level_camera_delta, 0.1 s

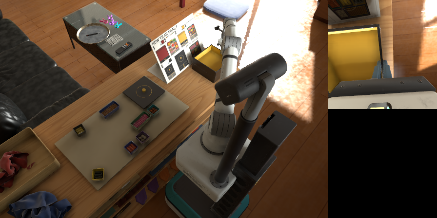R 402 1208 1361, 0 100 -1, 71 1 71, 6. Base. Camera 1308, 0 81 59, 100 0 0

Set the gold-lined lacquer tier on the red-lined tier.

R500500500500500500512
